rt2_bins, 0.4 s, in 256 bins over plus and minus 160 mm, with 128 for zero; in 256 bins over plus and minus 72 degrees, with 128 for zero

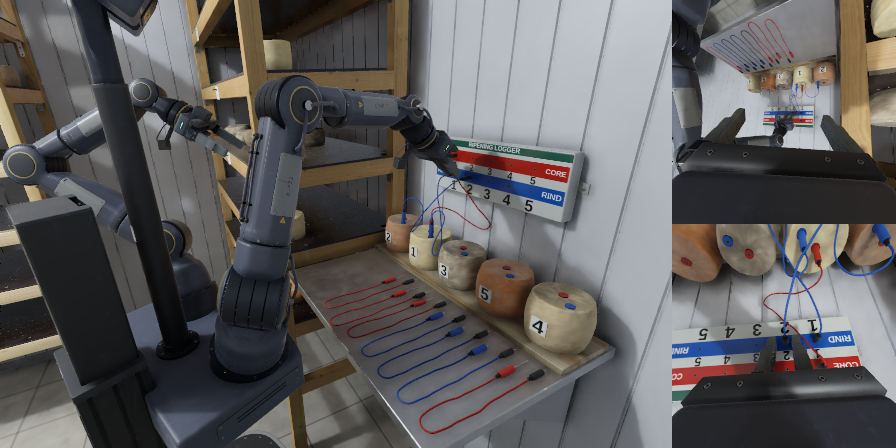R 633 -291 1198, 66 -26 -71, 36 93 0, 22. L 230 104 1292, 52 -63 -58, 77 64 0, 110. Base. Camera -213 -681 1404, 67 65 -36, 68 -73 -5

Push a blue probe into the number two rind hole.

0 131 126 125 128 128 128 205 128 128 128 128 128 128 0 128 128 128
